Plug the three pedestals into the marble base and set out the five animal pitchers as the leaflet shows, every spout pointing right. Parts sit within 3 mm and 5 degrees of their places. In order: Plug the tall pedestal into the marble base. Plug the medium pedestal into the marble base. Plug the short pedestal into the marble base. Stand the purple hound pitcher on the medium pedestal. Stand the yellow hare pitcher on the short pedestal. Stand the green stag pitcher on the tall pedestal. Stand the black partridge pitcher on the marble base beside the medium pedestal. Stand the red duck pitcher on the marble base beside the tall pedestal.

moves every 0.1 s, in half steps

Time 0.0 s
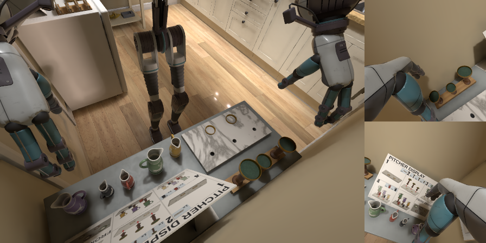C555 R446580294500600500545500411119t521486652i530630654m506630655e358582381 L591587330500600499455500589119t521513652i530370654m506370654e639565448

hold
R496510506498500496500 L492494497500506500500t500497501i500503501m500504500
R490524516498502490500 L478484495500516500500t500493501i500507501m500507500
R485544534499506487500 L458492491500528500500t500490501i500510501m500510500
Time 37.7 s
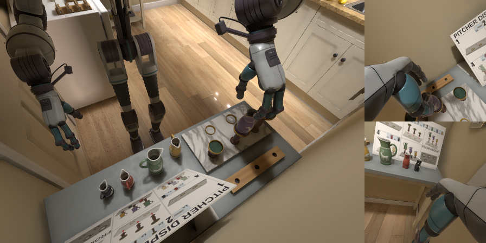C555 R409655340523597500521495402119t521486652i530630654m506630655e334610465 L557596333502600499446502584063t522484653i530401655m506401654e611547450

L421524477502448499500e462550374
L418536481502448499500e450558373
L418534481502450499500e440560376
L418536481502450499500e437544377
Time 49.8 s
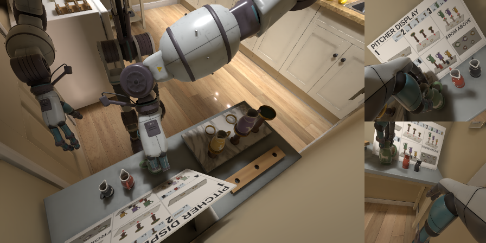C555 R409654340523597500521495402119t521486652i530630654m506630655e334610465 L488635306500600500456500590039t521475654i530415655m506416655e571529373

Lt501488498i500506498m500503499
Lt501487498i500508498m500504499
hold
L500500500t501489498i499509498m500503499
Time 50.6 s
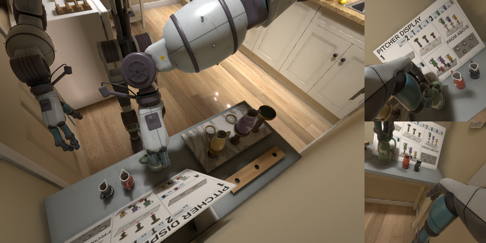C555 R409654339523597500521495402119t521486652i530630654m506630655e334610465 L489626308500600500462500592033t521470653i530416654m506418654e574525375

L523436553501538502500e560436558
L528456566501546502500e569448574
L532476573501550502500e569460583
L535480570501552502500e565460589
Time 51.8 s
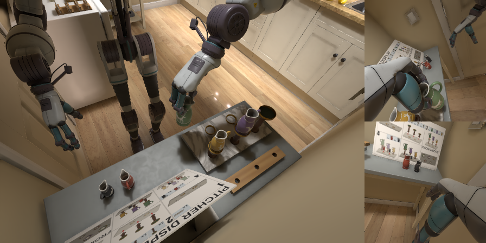C555 R409654340523597500521495402119t521486652i530630654m506630655e334610465 L512610345500600499565501576032t521470653i530416654m506418654e604496425

L521494517503524501500e484438499
L521492512503520501500e476434491
L523492511502520499500e478444495
L525494511500520500500e493474510
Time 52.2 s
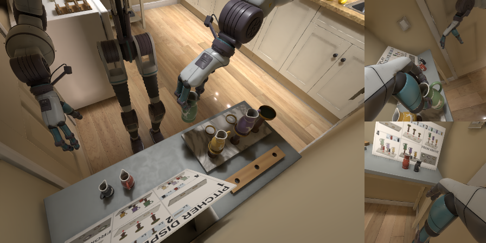C555 R409654339523597500521495402119t521486652i530630654m506630655e334610465 L517608348500600499576501565032t521470653i530416654m506418654e601484426

L526494514500522500500e521528536
L529492515502526499500e544572561
L531490519502528499500e542586567
L537488518500534500500e536588567
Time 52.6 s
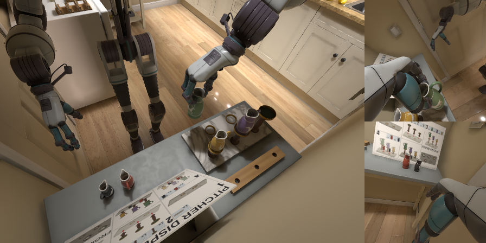C555 R409654340523597500521495402119t521486652i530630654m506630655e334610465 L523606351500600499587500549032t521470653i530416654m506418654e608495437

L548486518500542500500e529590564
L558486521503548501500e521578550
L564484519501552502500e511546528
L566482514501552502500e503520507
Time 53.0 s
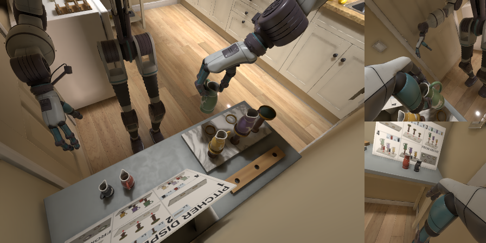C555 R409654340523597500521495402119t521486652i530630654m506630655e334610465 L536603356499600499599501514032t521470653i530416654m506418654e613510448

L569484510502552499500e498508492
L571482505501552497500e496500482
L573484501502552499500e495498474
L577488500504552498500e495496465
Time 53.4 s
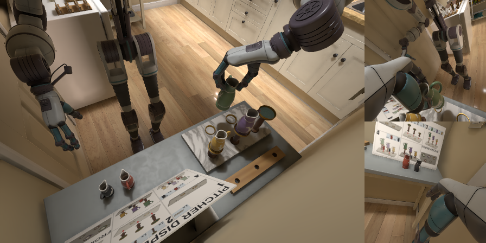C555 R409654340523597500521495402119t521486652i530630654m506630655e334610465 L551599357497600499597502475032t521470653i530416654m506418654e613512447

L579484494503552497500e493492461
L580484492502554495500e491492458
L583482488500554496500e489488457
L585486485503552497500e487488453
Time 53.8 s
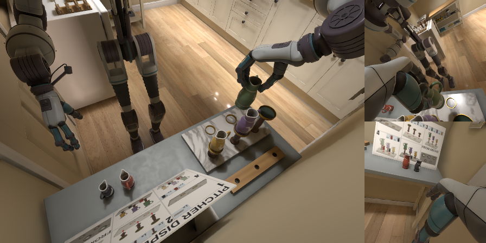C555 R409654339523597500521495402119t521486652i530630654m506630655e334610465 L569595355497600499579501439032t521470653i530416654m506418654e611510440

L587486479503552497500e486486451
L587488478502552495500e485478449
L587492478502550495500e484480452
L574502479500542496500e486490460
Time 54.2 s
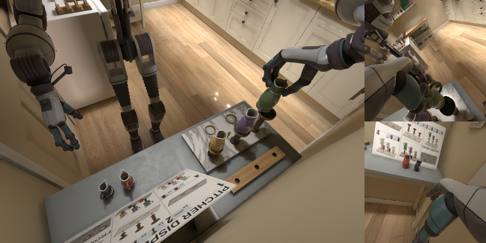C555 R409654339523597500521495402119t521486652i530630654m506630655e334610465 L587593351496600500551502414032t521470653i530416654m506418654e609508430

L551518485499530494500
L530524493501516493500
L512514497
L504502498500502496500
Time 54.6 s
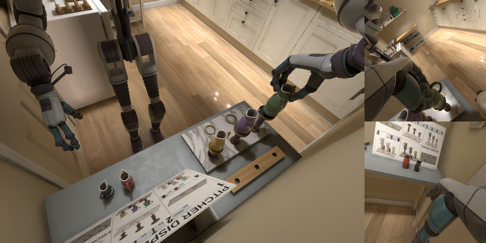C555 R409654340523597500521495402119t521486652i530630654m506630655e334610465 L593597349498600500542501409032t521470653i530416654m506418654e607508426

hold
hold
L496502500499498498500
L492506502500498496500
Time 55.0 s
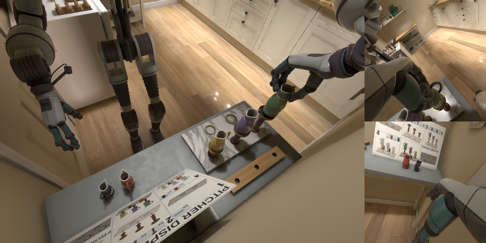C555 R409654340523597500521495402119t521486652i530630654m506630655e334610465 L592597350500600500542500409032t521470653i530416654m506418654e607508426

L491506504500498496500
L491506504
L495508503499498498500
L498512501
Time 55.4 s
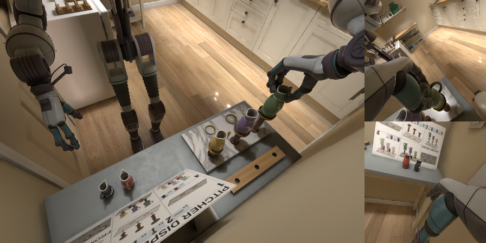C555 R409654340523597500521495402119t521486652i530630654m506630655e334610465 L591599350502600500543499410032t521470653i530416654m506418654e607509427

L500512500
L502510499
hold
hold
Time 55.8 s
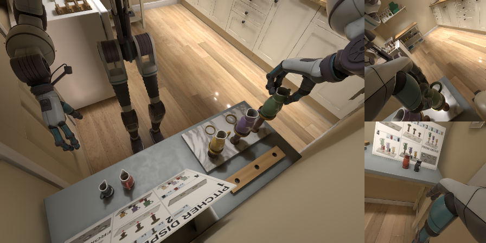C555 R409654340523597500521495402119t521486652i530630654m506630655e334610465 L591601350502600500544499410032t521470653i530416654m506418654e607510426

hold
L500502500t500492499i500506499m500502500
L500504500t500497500i500502500m500501500
Lt500501500i500499500m500499500
hold
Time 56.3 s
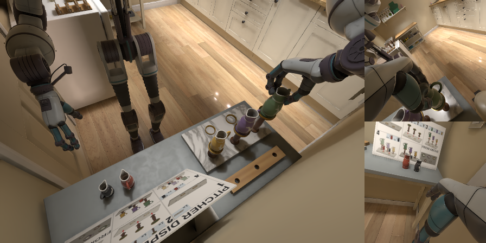C555 R409654340523597500521495402119t521486652i530630654m506630655e334610465 L591601350502600500544499410034t521471653i530416655m505418654e607510426

Li500499500m500499500
Lt500501500i500499500m500498500
Lt500503500i500497500m500497500
Lt500507500i500493500m500492500
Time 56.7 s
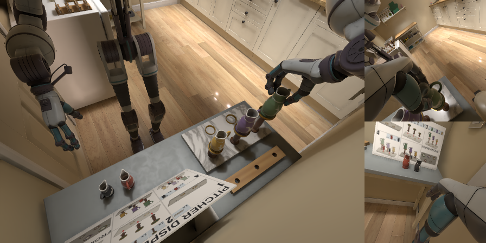C555 R409654340523597500521495402119t521486652i530630654m506630655e334610465 L591601350502600500544499410038t521473653i530414654m505415654e607510426

Lt500509500i500490500m500489500
L500496500i500492500m500490500
L500476500t501503500e498484501
L497454497e499476503
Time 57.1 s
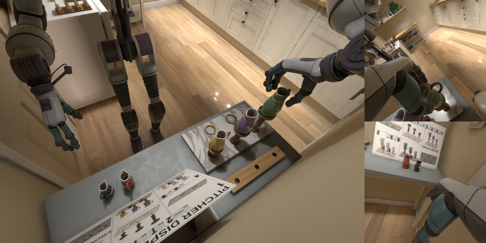C555 R409654340523597500521495402119t521486652i530630654m506630655e334610465 L591600350502600500543499410057t521481653i530404654m505404654e607509426

L477442489500496500500e496474495
L455452479503492501500e492482484
L430474464500486500500e487490466
L412508457500484500500e483504455
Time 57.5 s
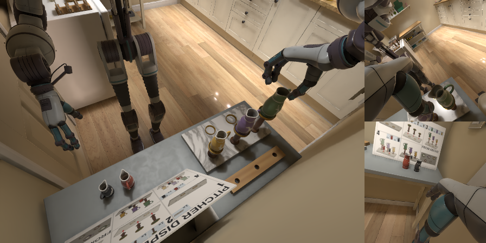C555 R409654340523597500521495402119t521486652i530630654m506630655e334610465 L582589346502600500549499413058t522481653i530403654m505403654e606504423

L407526455501482502500e480510447
L407530455501482502500e477514447
L407528455499482503500e477514447
L406530458499482503500e476516447
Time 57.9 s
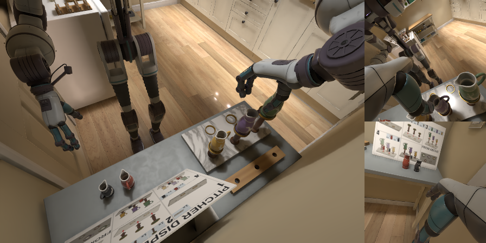C555 R409654339523597500521495402119t521486652i530630654m506630655e334610465 L561595336502600501560500420058t522481653i530403654m505403654e601507411

L406530458499482503500e474520448
L407526455498482501500e472518449
L405532456498482501500e469520448
L405534456499482503500e469522448
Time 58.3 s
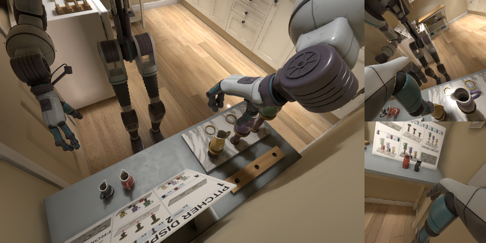C555 R409655340523597500521495402119t521486652i530630654m506630655e334610465 L541602327502600501570500429058t522481653i530403654m505403654e594511399

L405528456497482503500e466520450
L405530456498482501500e463522449
L407528455498482501500e461520450
L405532456499482503500e459524450
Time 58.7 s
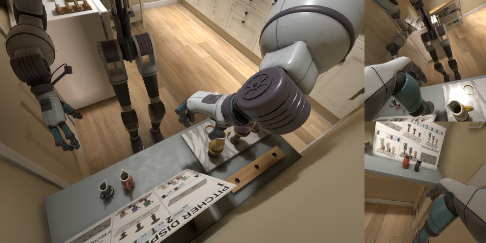C555 R409654340523597500521495402119t521486652i530630654m506630655e334610465 L520608317501600502579500439058t522481653i530403654m505403654e585515387

L405530456496482502500e458524451
L407528455496482502500e456522452
L407532457498482501500e451524452
L405532456498482501500e450524453
